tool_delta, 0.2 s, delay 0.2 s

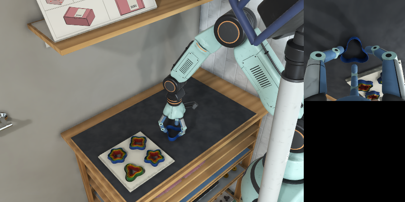R 73 914 961, 1 100 0, -35 0 -94, 60, tips 0 -38 147, 33 19 147, -33 19 147. Base. Camera 1823, -2 62 79, 100 3 0

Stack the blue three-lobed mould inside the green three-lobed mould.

R500500512500500500485t500508500i492495500m506496500 B500500500
